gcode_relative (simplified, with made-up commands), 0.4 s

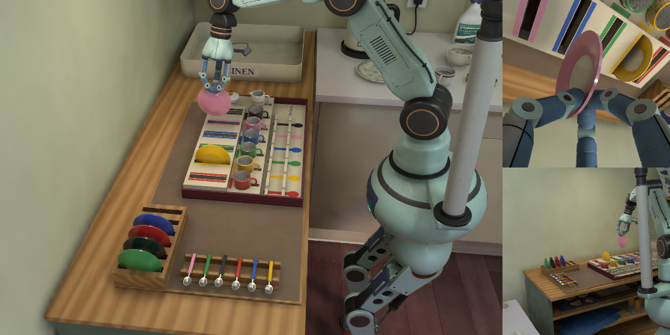R 573 -104 223, 12 28 -95, 0 96 28, 1, tips 0 -10 147, 6 4 146, -6 4 145. Base. Camera 315 1126 940, 9 -77 -63, -99 -12 0

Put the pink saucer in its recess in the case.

G91 G1 X-10.2 Y-53.7 Z-51.2 A0.2 B-0.2 C0.2 S0.0
M100 (thumb) 0.0 -0.2 -1.1
M100 (index) 0.9 -0.4 0.1
M100 (middle) -1.3 0.5 0.0
